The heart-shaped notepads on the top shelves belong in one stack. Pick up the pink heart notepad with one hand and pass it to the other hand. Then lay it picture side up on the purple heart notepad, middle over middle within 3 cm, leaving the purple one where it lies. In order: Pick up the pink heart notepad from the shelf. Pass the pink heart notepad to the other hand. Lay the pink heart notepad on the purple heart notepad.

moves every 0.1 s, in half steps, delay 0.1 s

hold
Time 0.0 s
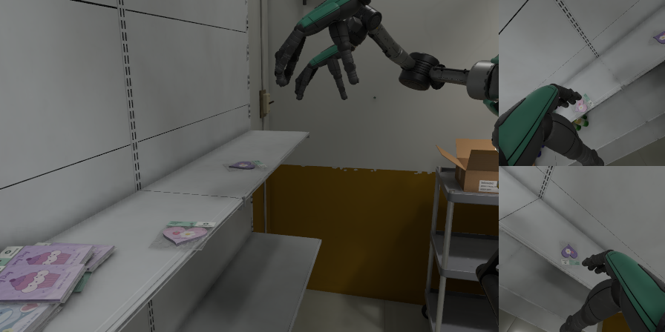C514 R547522523500600500405500530096t515488623i521606624m504606625r487607622l472604602e629510568 L529508428500600500595500470096t515512623i521394624m504394625r487393622l472396602e604475354

R500498500 L500498500
hold
Re498504498 Le500506502
hold
Re495512497 Le501514504
Re495512495 Le501516506
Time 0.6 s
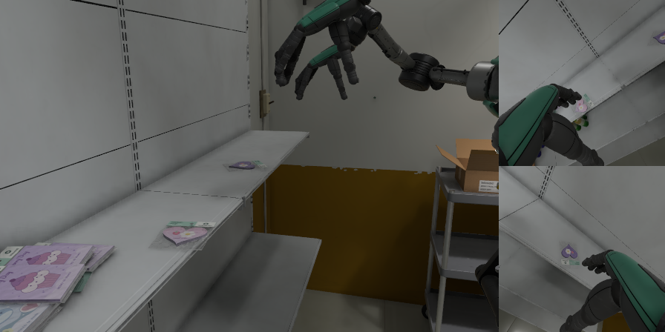C514 R547523523500600500405500530096t515488623i521606624m504606625r487607622l472604602e628511568 L529508428500600500595500470096t515512623i521394624m504394625r487393622l472396602e604476354

Re493516495 L502500500e501522506
Re493516493 Le501520508
Re491516493 Le501520508
R502496500e491518493 Le499524508
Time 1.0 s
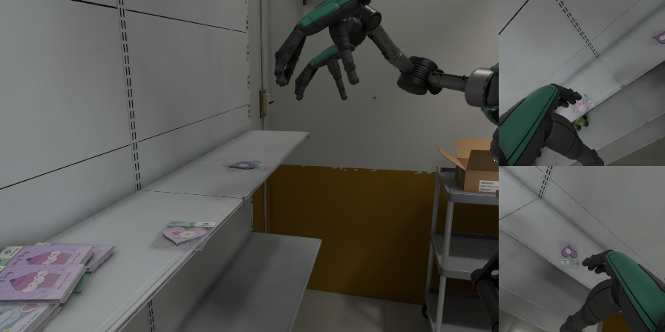C514 R547522523500600500405500530096t515488623i521606624m504606625r487607622l472604602e627514567 L529508428500600500595500470096t515512623i521394624m504394625r487393622l472396602e604479355

Re490520492 L500496500e500528510
R500496500e488520492 Le500530512
Re486522490 Le500532512
Re486522490 L502496500e498530513
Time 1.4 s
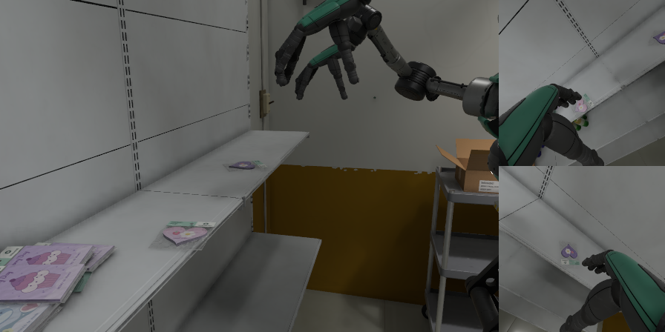C514 R547522523500600500405500530096t515488623i521606624m504606625r487607622l472604602e625518565 L529508428500600500595500470096t515512623i521394624m504394625r487393622l472396602e604485357

Re488522490 Le498530513
Re488520490 Le498530514
Re488522490 Le496532515
Re486522490 Le496532515
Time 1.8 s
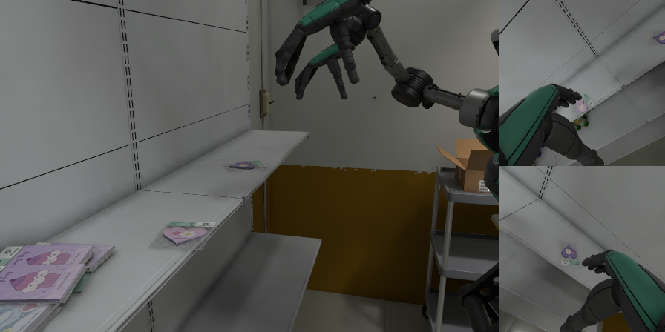C514 R547522523500600500405500530096t515488623i521606624m504606625r487607622l472604602e623522564 L529508428500600500595500470096t515512623i521394624m504394625r487393622l472396602e603491360

Re486520488 Le496532515
Re486520488 Le495532517
Re486520488 Le495532517
Re486520488 Le495530517
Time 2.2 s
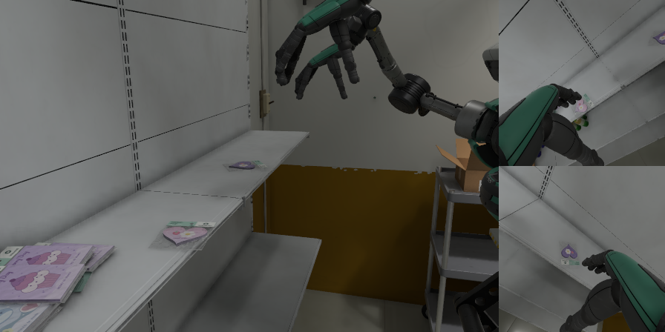C514 R547522523500600500405500530096t515488623i521606624m504606625r487607622l472604602e620527561 L529508428500600500595500470096t515512623i521394624m504394625r487393622l472396602e602497363

Re488518488 Le495530517
Re488518488 L502500500e493530519
Re488520488 Le493532519
Re487520486 Le492532522
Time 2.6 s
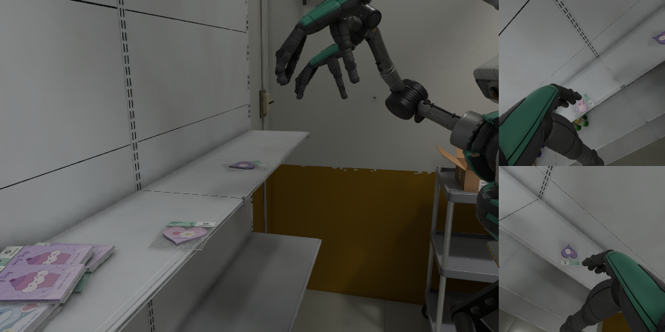C514 R547522523500600500405500530096t515488623i521606624m504606625r487607622l472604602e617531559 L529507428500600500595500470096t515512623i521394624m504394625r487393622l472396602e601504367

Re487520486 L500500500e492532524
R500500500e487518486 Le490532526
Re489516486 L500500500e490532526
Re496512489 Le490528524
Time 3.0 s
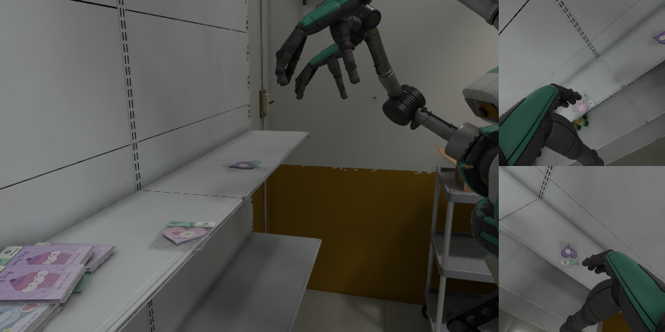C514 R547522523500600500405500530096t515488623i521606624m504606625r487607622l472604602e614535556 L529508428500600499595500470096t515512623i521394624m504394625r487393622l472396602e599510372

Re499506492 Le493522519
R500500500e501504494 Le495516515
Re501504496 L500502500e496514511
Le495512509
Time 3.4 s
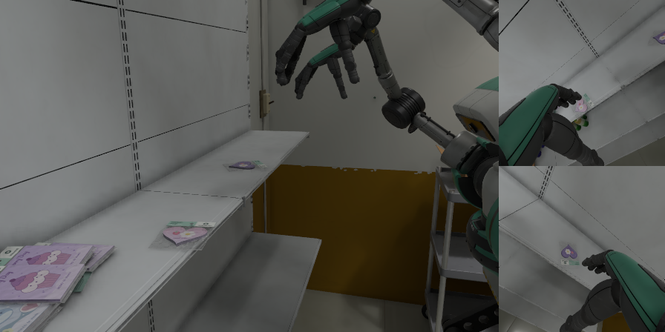C514 R547522523500600500405500530096t515488623i521606624m504606625r487607622l472604602e614536554 L529507428500600500595500470096t515512623i521394624m504394625r487393622l472396602e597515376

hold
hold
R500502500
hold
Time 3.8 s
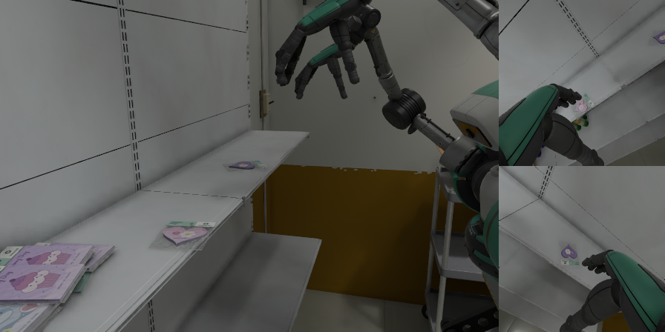C514 R547522523500600500405500530096t515488623i521606624m504606625r487607622l472604602e614537553 L529508428500600499595500470096t515512623i521394624m504394625r487393622l472396602e597516377

hold
hold
Lt502499500i500499499
Lt527482502i501494497m500494499r500498500
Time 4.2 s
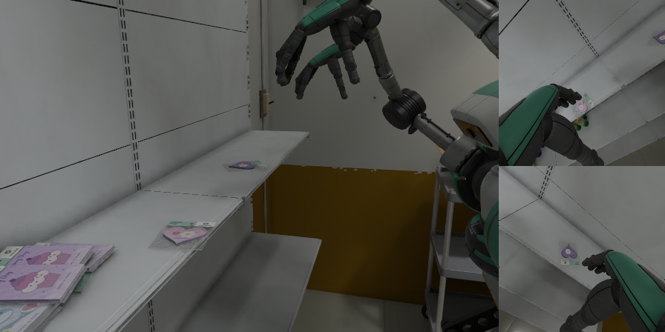C514 R547522523500600500405500530096t515488623i521606624m504606625r487607622l472604602e614537553 L529508428500600499595500470096t515512623i521394624m504394625r487393622l472396602e597516377

Lt554452492i503477488m500480496r499489496l498497498
Lt557424473i504470481m500466488r497476488l495493495
Lt525411455i504473480m500466484r496472483l491486489
Lt489428458m500478486l490484485
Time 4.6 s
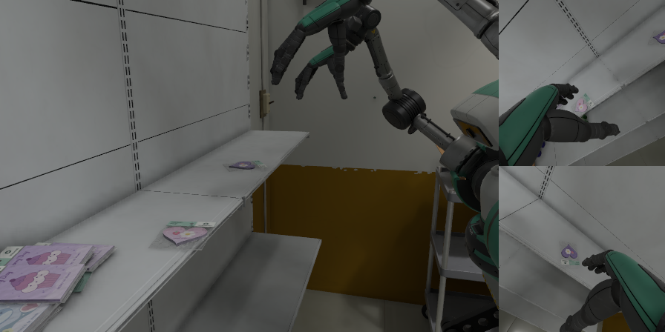C514 R547522523500600500405500530096t515488623i521606624m504606625r487607622l472604602e614537553 L529508428500600499595500470089t557483622i523380617m504380623r487386620l471395602e597516377

Lt477458475m500490491r498488490l493488488
Li501497496m500494493r499492492l497495494
Lt493495498m501495494r499494494
L494512499500498502500t496498500i501497496l499496495
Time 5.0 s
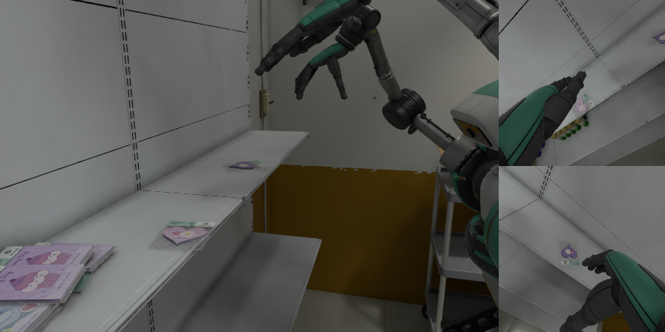C514 R547522523500600500405500530096t515488623i521606624m504606625r487607622l472604602e614537553 L529508428500600499595500470029t560398575i526359600m504350606r483359601l461381590e597516377

L475540494501492506500l499496495
L458568489500484510500t498499499i500499499
L445588487500480514500
L441592488501478516500
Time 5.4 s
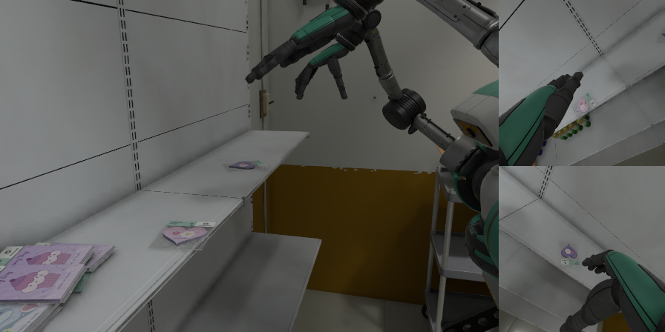C514 R548522523500600500405500530096t515488623i521606624m504606625r487607622l472604602e614537553 L526513427498600500596502474030t556396575i527356597m505347602r482355598l461379588e597519372

L441594490502478514500
L441594490500478514500
L442596492500478514500
L442594492501478516500
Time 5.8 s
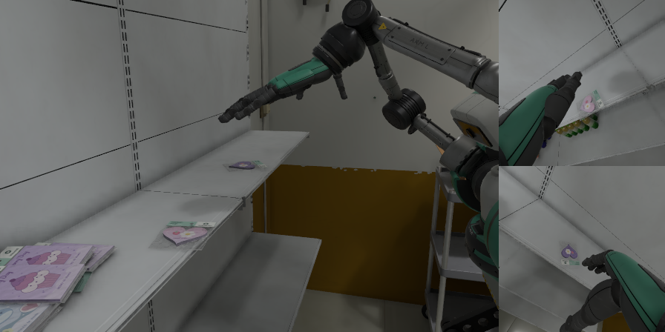C514 R547522523500600500405500530096t515488623i521606624m504606625r487607622l472604602e614537553 L512534425486599499599513491029t555396574i527357597m505347602r482355598l461379588e596524365

L442596492500478514500
L442596492500480514500e478520500
L444598493500480514500e474518504
L446596495500478514500
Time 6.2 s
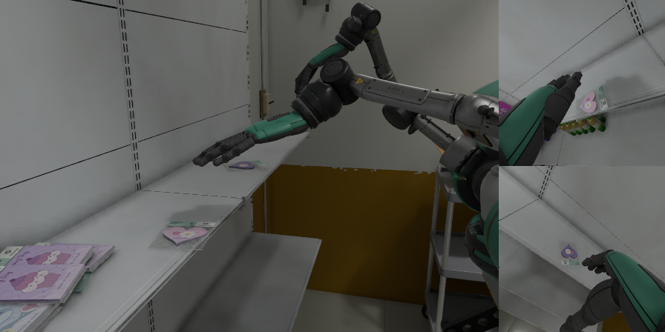C514 R547522523500600500405500530096t515488623i521606624m504606625r487607622l472604602e614537553 L500554423477597496597524506029t555396574i527357597m505347602r482355598l461379588e592528364

R500498500 L451592498500480514500
L461586499500484512500
L473572497
L483550495
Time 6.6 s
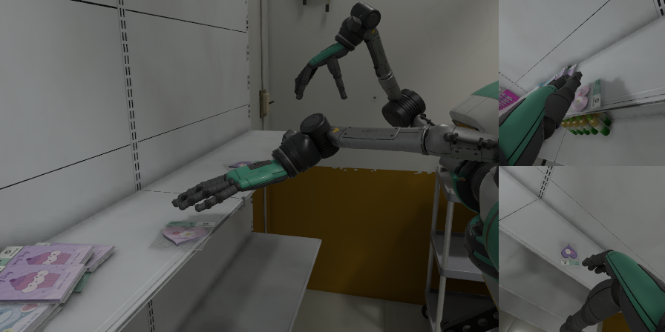C514 R547522523500600500405500530096t515488623i521606624m504606625r487607622l472604602e613537553 L490571422469595493593531517029t555396574i527357597m505347602r482355598l461379588e586530367

L491526497
hold
hold
hold
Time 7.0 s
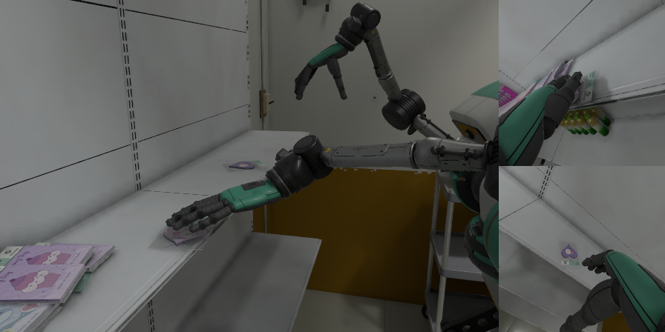C514 R547522523500600500405500530096t515488623i521606624m504606625r487607622l472604602e613537553 L487580422468594493592533519029t555396574i527357597m505347602r482355598l461379588e584531368

hold
L500504500
L500514498500498500500
L498524498
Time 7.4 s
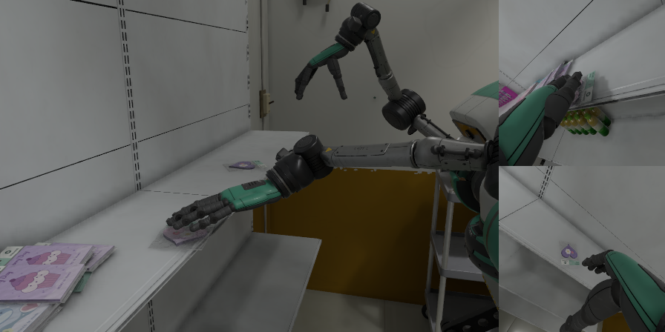C514 R547522523500600500405500530096t515488623i521606624m504606625r487607622l472604602e613537553 L487580422468594493592533519029t555396574i527357597m505347602r482355598l461379588e584531368

L498526500
L498522500
L500516500
L502514500
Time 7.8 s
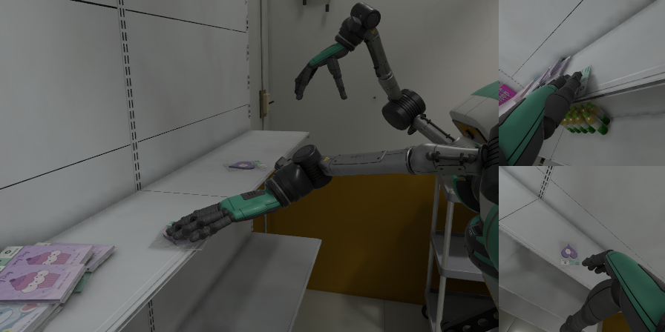C514 R547522523500600500405500530096t515488623i521606624m504606625r487607622l472604602e613537553 L487584422468594492592533520029t555396574i527357597m505347602r482355598l461379588e583532368

L502510500502500500500m499501502
L501506496502504498500i500501500
L505504485502518498500i500501501l500501500
L510504476500532498500i500502502
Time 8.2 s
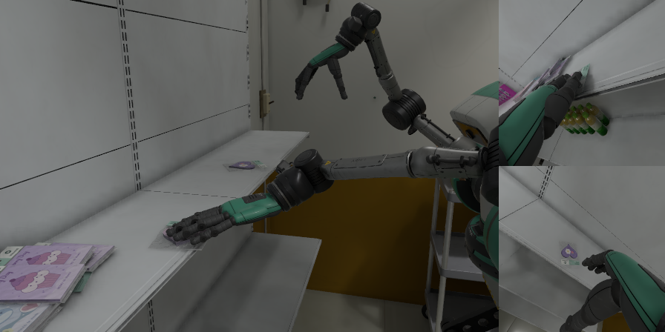C514 R547522523500600500405500530096t515488623i521606624m504606625r487607622l472604602e613537553 L487585422466594493592534519031t555396574i527355595m504345600r482354596l461379588e583533367

L511506470502538498500m500503504
L509506470502538498500m501504504r500502502l499496495
L505506471501538496500i500502502m501504504
L503506471499538496500r500502503l499496495
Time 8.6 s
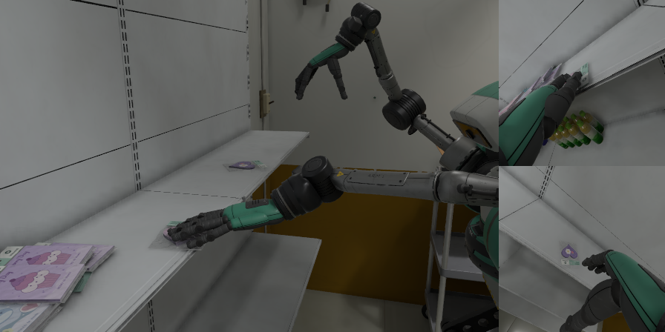C514 R548522523500600500405500530096t515488623i521606624m504606625r487607622l472604602e613537553 L489585417465594501594535497031t555396574i527356596m504345600r482354596l461381590e589541355

L501506471499540496500i500502503m501504504
L501508471500540498500i500502503m501504505
L499506472500538498500m502504505r500501501
L497508472499538496500m502504505r500502502
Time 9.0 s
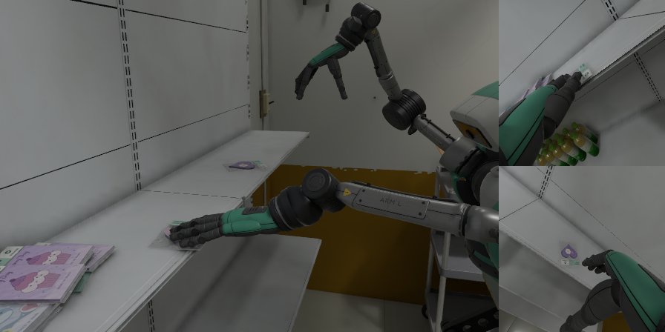C514 R548522523500600500405500530096t515488623i521606624m504606625r487607622l472604602e613537553 L489585412467594510590535472030t555396574i527356596m503346600r482354597l461380588e593552346

L493506473499540496500r501501501
L491508473499540496500m502505505
L489508473499538496500m502505505r501502501
L490508475499538496500i499503503
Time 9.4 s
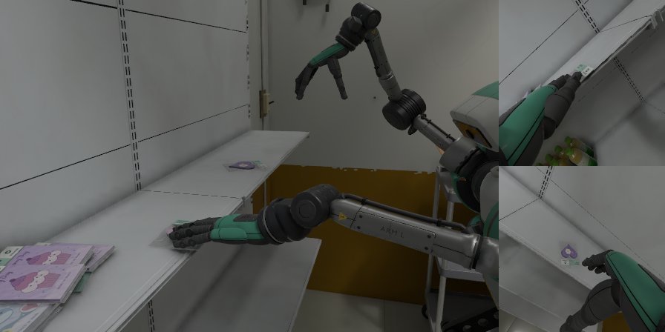C514 R548522523500600500405500530096t515488623i521606624m504606625r487607622l472604602e613537553 L488585407470594517580535452030t555396574i527356596m504346601r482355597l461380588e593560343

L488508476499540496500r500502502
L486506478497540496500m502505506r500503503
L482506481497540496500
L483508483497540496500
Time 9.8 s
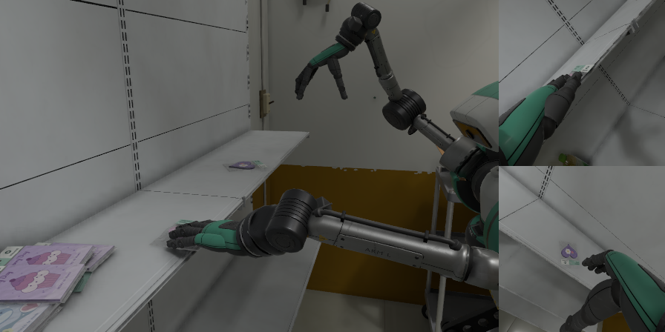C514 R548522523500600500405500530096t515488623i521606624m504606625r487607622l472604602e613537553 L485585402476594526563535431029t555396574i526357597m504346601r483356598l461380588e589560346

L481508483497540496500r500503503
L482508487498534498500
L489508494496520499500m503505505
L498508498495508497500i501501502r499502503
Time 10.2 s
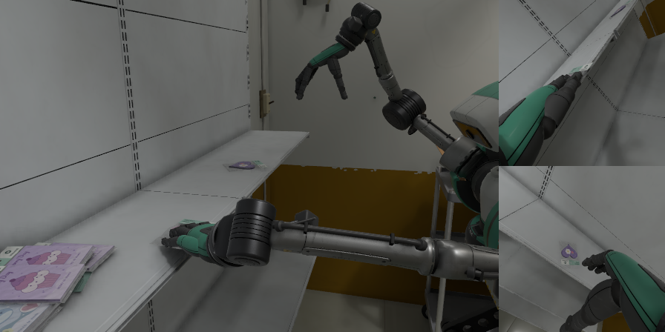C514 R548522523500600500405500530096t515488623i521606624m504606625r487607622l472604602e613537553 L482585399484594531543535417029t555396574i526357597m504347602r483357598l461379588e579558353

hold
Li501501501
L503504504495498497500r500500501
L510498508495486497500i501500499e519506480
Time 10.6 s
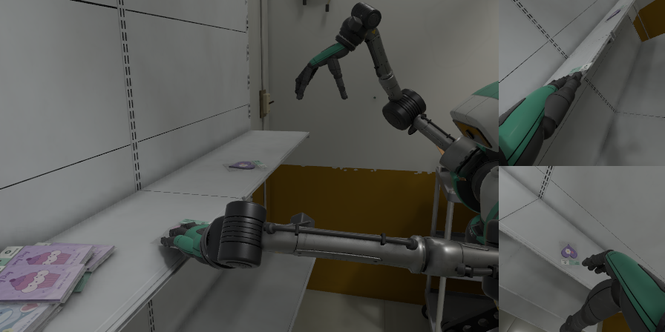C514 R548522523500600500405500530096t515488623i521606624m504606625r487607622l472604602e613537553 L482585399485594532541535416029t555396574i527357598m505347602r482357599l461379588e578557354

L518492513495474497500i500501501m501504504r500500501e539512465
L523490516497466496500r500501500
L524492520498464498500i500499500
L520492523498462498500i500499499m499502502r500501500
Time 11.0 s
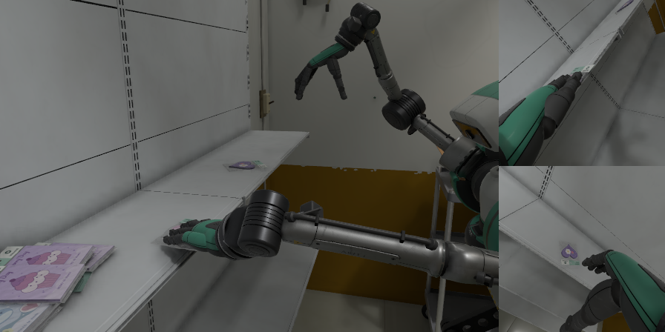C514 R547522523500600500405500530096t515488623i521606624m504606625r487607622l472604602e613537553 L484584401481594528554533423028t555396574i527358598m506349604r482357600l461379588e584559349

L519492525500462498500m499500501r500497496
L519492527500462498500m498499500r500496494
L517494528500462500500m499497497
L515492528500462500500r500496495
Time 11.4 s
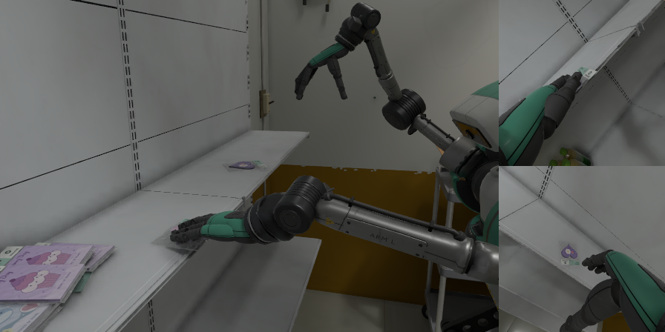C514 R547522523500600500405500530096t515488623i521606624m504606625r487607622l472604602e613537553 L488582405475595521573532440028t555396574i527357597m505349605r483359602l461379588e591561344

L511492529500462498500r500497496
L509490531500462498500r500501500
L505494532500462500500m500499499r500498497
L503498532500462500500
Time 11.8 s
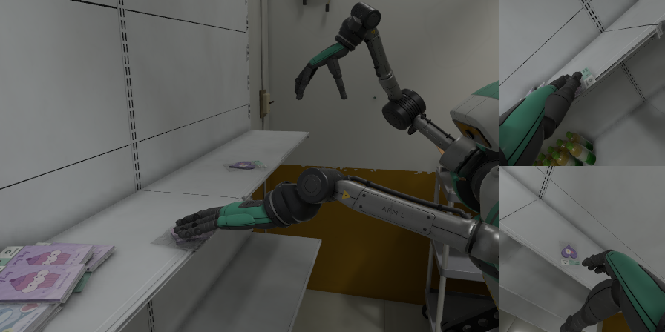C514 R547522523500600500405500530096t515488623i521606624m504606625r487607622l472604602e613537553 L490581411471595514587532462029t555396574i527357597m505347603r483358602l461379588e592557344

L502500532500460500500
L500502533500460498500
L498504533500462498500
L496504533500462500500
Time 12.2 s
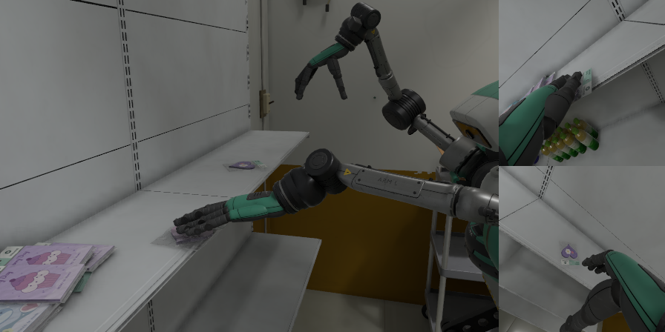C514 R547522523500600500405500530096t515488623i521606624m504606625r487607622l472604602e613537553 L491581417469595505594532487029t555396574i527357597m505346602r483359602l461379588e590545351

L493506532500462500500
L493504532500462500500l500501500
L493504528500468500500
L497502517500482500500
